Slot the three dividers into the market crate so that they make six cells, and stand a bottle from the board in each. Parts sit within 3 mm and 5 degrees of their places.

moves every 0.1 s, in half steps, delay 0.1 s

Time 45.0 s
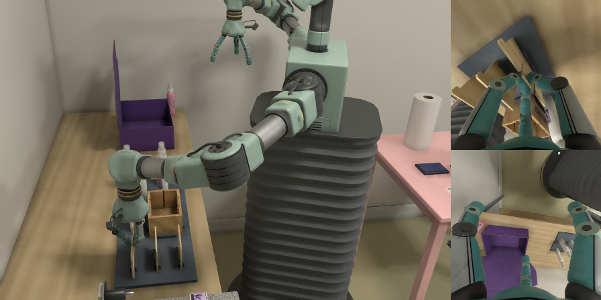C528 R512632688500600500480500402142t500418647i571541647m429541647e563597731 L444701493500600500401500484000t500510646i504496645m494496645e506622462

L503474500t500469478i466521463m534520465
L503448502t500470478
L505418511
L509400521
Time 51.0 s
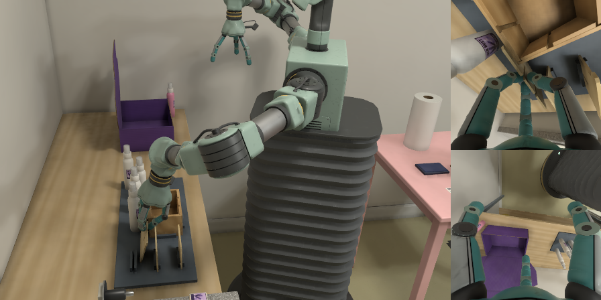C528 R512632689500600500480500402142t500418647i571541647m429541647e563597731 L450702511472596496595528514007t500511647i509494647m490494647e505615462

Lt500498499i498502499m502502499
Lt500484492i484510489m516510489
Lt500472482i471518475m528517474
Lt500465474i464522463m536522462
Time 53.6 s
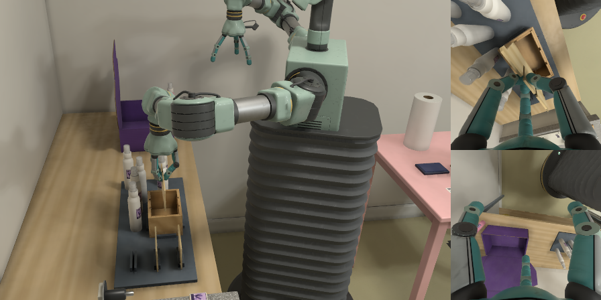C528 R512632689500600500480500402142t500418647i571541647m429541647e563597731 L459680541499600500599501516000t500509646i505495645m495495646e487603479

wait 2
L502506497501504498500
L502512497500506497500
L502522497500506497500
L503528500
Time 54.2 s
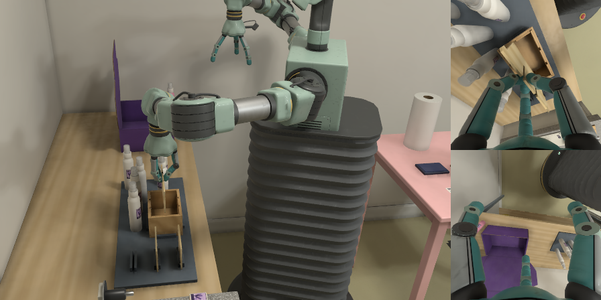C528 R512632689500600500480500402142t500418647i571541647m429541647e563597731 L459681541500600500599500515000t500509646i505495645m495495646e487603479

L503542500
L503556500
L503566500
L503568500
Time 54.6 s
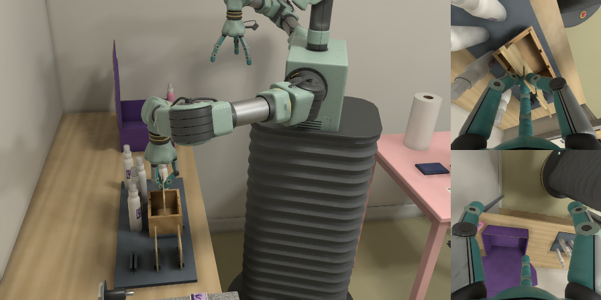C528 R512632689500600500480500402142t500418647i571541647m429541647e563597731 L459688541501600499599499513000t500509646i504495645m495495646e486607480

L501556498
L501540498
L501520498
hold
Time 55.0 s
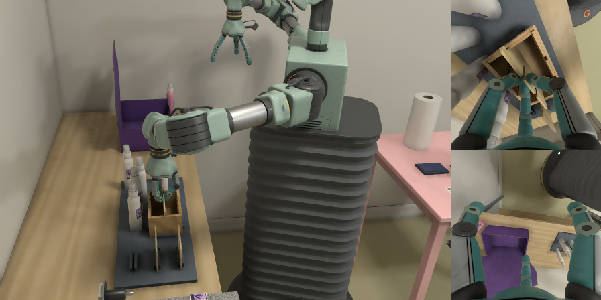C528 R512632689500600500480500402142t500418647i571541647m429541647e563597731 L459699541501600499599499513000t500509646i504495645m495496646e485613482

hold
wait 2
L503500500t500483490i481513485m520513484
Lt500499500i499500500m501500500
Lt500501500i501499500m499499500
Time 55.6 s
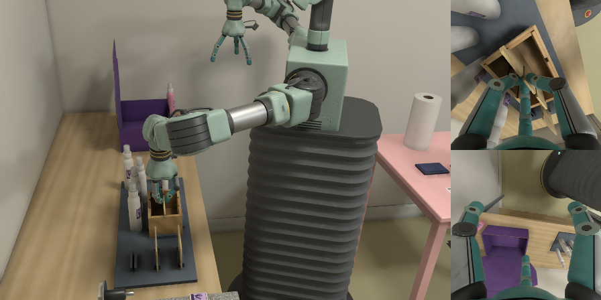C528 R512632689500600500480500402142t500418647i571541647m429541647e563597731 L459700541501600499599499513000t500509646i505495645m495495646e485614482

L501496498t500502500i502499500m498499500
L501476498t500503499i503499499m498499499
L503450495t500508500i507497500m493497500
L510430475t500510500i508497501m492496500
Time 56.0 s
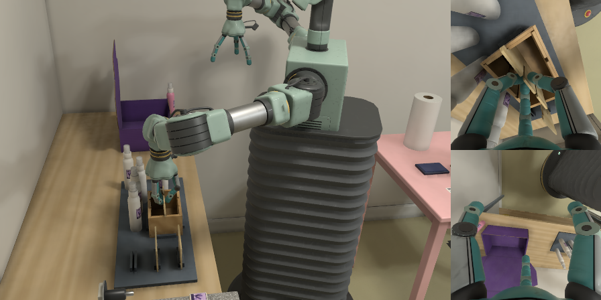C528 R512632689500600500480500402142t500418647i571541647m429541647e563597731 L459700541501600499599499513006t500512647i507493645m492493646e485613482

L521428449t500506500i508497501m492497500
L531448414502498501500i505499501m495498500
L538474390
L541494375
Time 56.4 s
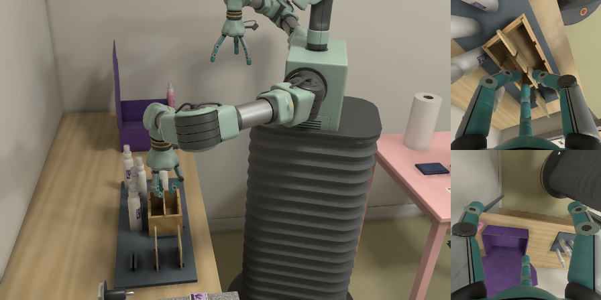C528 R512632689500600500480500402142t500418647i571541647m429541647e563597731 L461688534500600500599500513022t500520646i515490646m484490646e492607474

L542498373i501500500
L542500373
L543500376500498500500
L542504381
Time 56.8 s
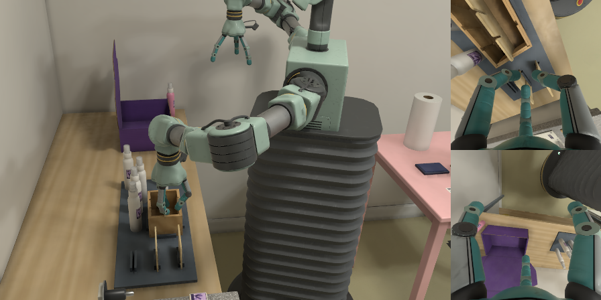C528 R512632688500600500480500402142t500418647i571541647m429541647e563597731 L469687511500600501599500514023t500520646i516490646m483490646e512609458

L539512388
L529526420
L517538455
L506530485
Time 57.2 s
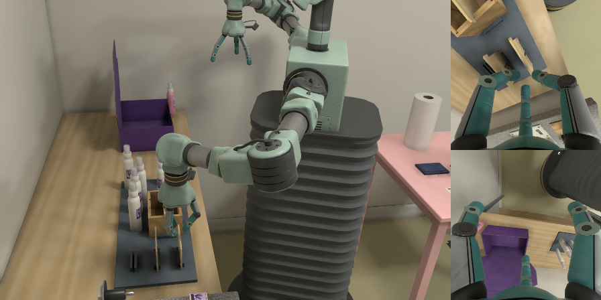C528 R512632688500600500480500402142t500418647i571541647m429541647e563597731 L476691490500600501599500515024t500520646i517490646m483490646e531615449

hold
hold
hold
hold
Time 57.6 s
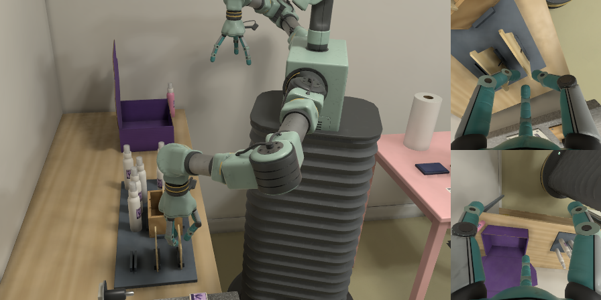C528 R512632689500600500480500402142t500418647i571541647m429541647e563597731 L476694489500600501599500515024t500520646i517490646m483490646e531615449

hold
L502498501
L502506501500498500500t500496500i496502500m503502500
L502520504499496502500
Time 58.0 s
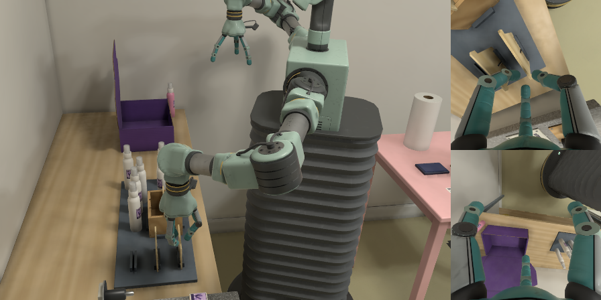C528 R512632688500600500480500402142t500418647i571541647m429541647e563597731 L476694489500600501599500515024t500520646i517490646m483490646e531615449

L505530503t500496500m503502500
L504532505t500496500i496502500m503503500
L502522501500500500500t500496500i496502500m503502500
Lt500496500i496502500m503502500
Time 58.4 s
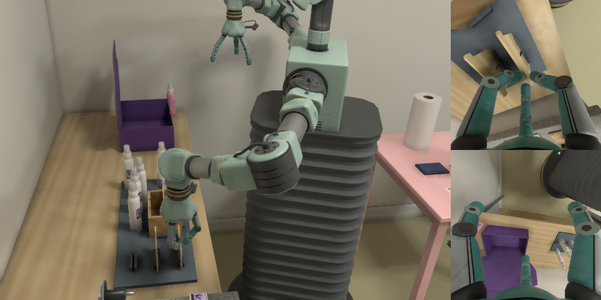C528 R512632689500600500480500402142t500418647i571541647m429541647e563597731 L476699490500600500599500517015t500515646i513492646m486492646e529615450

L503502500t500496500i496503500m504502500
Lt500496500i496503500
Lt500501500i500501500m504502500
Lt500501500i501500500m504503500
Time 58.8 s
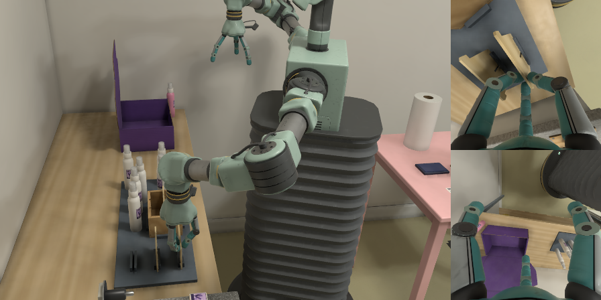C528 R512632689500600500480500402142t500418647i571541647m429541647e563597731 L476701490500600500599500517006t500511647i509494647m490494647e529615450

Lm504503500
Lm504503500
Lt500493497i492505496m507505496
Lt500481489i477514483m522513482
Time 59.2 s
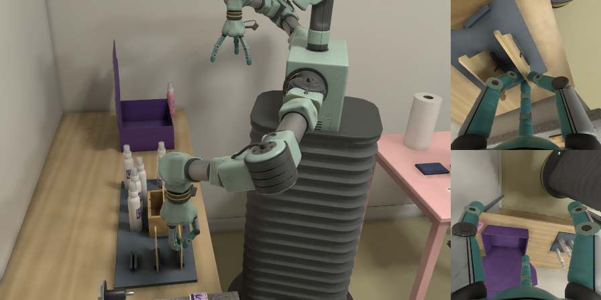C528 R512632689500600500480500402142t500418647i571541647m429541647e563597731 L476701490500600500599500517006t500513647i510494647m494495647e529615450

L502484501t500470479i466520468m533520466
L502464501t500468476i465520463m535521461
L502434501500492500500t500469477m534521463
L502408501500478500500t500470478i466520465
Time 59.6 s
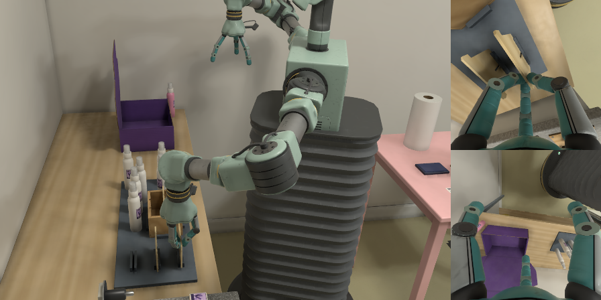C528 R512632689500600500480500402142t500418647i571541647m429541647e563597731 L476698490500600500599500517000t500510645i506496645m496497645e529615450

L502390501500466500500
L502382501500458500500
L501382506500456500500
L500388514498456499500
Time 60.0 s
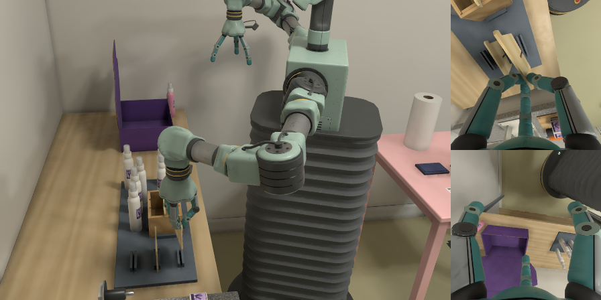C528 R512632689500600500480500402142t500418647i571541647m429541647e563597731 L476678490499600500593500537000t500510645i506496645m496496645e534614449

L497398525498456499500
L496410537498456499500
L496422548500456500500
L494434561500456500500
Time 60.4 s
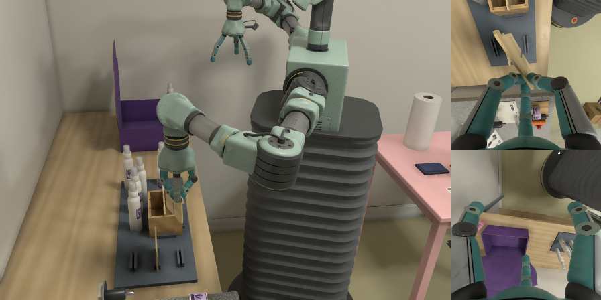C528 R512632688500600500480500402142t500418647i571541647m429541647e563597731 L475662493500600500581501558000t500510645i506496645m496496645e530611450

L491446572501456498500
L487458584501456498500e430456534
L487472596500456500500e421458543
L486482607500456500500
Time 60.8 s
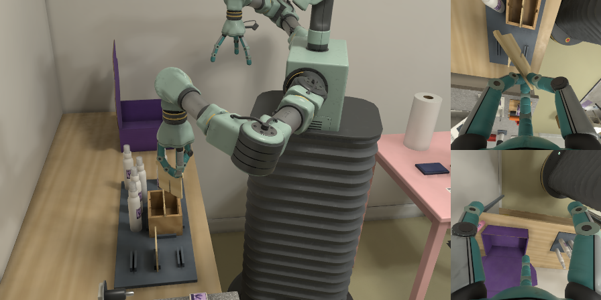C528 R512632689500600500480500402142t500418647i571541647m429541647e563597731 L473652506500600500562500578000t500510645i506496645m496496645e520605454

L486496610500456500500
L485506609502456501500
L486520600502456501500
L488530590502454501500
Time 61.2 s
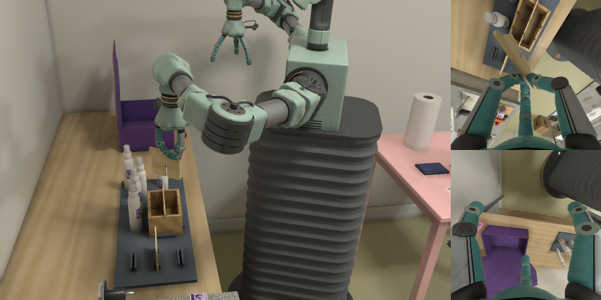C528 R512632689500600500480500402142t500418647i571541647m429541647e563596731 L470651525500600499539501592000t500510645i506496645m496496645e504600464

L490544576502454501500
L492554563502454501500
L494568550502456501500
L496576537500458500500
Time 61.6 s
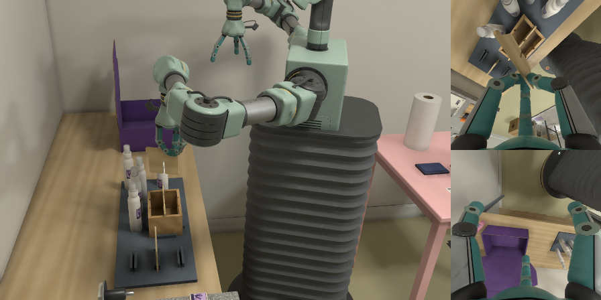C528 R512632689500600500480500402142t500418647i571541647m429541647e563596731 L468660541500600499508501600000t500510645i506496645m496496645e490604476

L498576523500462500500
L501566513502470501500
L502546504502480501500
hold
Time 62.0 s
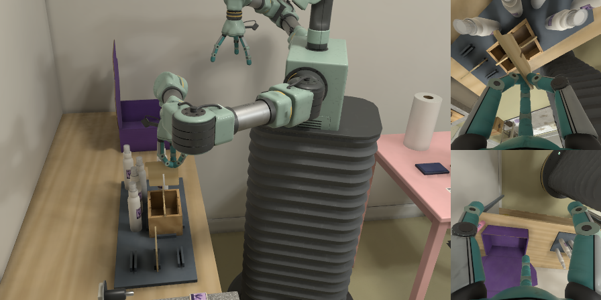C528 R512632689500600500480500402142t500418647i571541647m429541647e563596731 L467673546500600499486501599000t500510645i506496645m496496645e487612478

hold
hold
L501510498499498502500
L501522498497496505500
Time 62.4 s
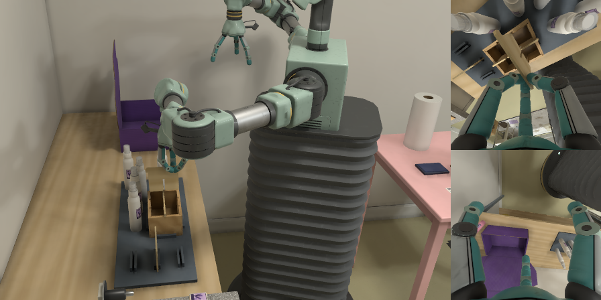C528 R512632689500600500480500402142t500418647i571541647m429541647e563596731 L467675546500600500484500599000t500510645i506496645m496496645e488613478

L502532497
L502534497
L502536497
L501538498
